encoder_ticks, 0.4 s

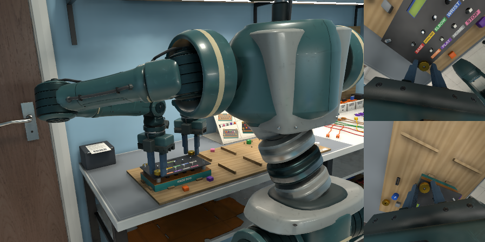R joints 73 11 -88 87 -107 87 -51, 437 18 72, 0 0 -100, -80 -60 0, 33. L joints 77 55 -99 126 72 -79 12, 340 198 72, 0 1 -100, -87 -49 0, 33. Torso joints 416. Base. Camera -488 539 448, 86 -45 -24, -48 -88 -6
2876,2173,1041,3033,832,3038,1466,33,2928,2675,918,3482,2869,1150,2190,33,416,0,0,2048

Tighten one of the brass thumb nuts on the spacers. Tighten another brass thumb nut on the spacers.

2912,2171,997,3031,871,3004,838,33,2888,2680,964,3483,2864,1128,2819,33,415,0,0,2048
